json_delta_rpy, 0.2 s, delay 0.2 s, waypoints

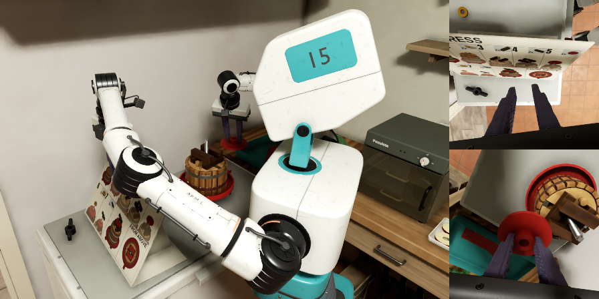R 401 -374 280, 2 -34 -94, 100 9 -1, 37. L 560 81 325, -1 0 -100, -97 26 1, 30. Base. Camera -61 710 861, 37 -80 -47, -90 -44 4

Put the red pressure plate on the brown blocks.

{"right": {"position": {"x": 86.2, "y": 17.0, "z": 26.5}, "rotation": {"roll": 0.0, "pitch": -0.5, "yaw": 14.4}, "grip": 0.22}, "left": {"position": {"x": 0.1, "y": 0.1, "z": 0.3}, "rotation": {"roll": 0.0, "pitch": 0.1, "yaw": 0.0}}, "base": {"forward": 0.0, "left": -0.1, "turn_left": 0.0}}
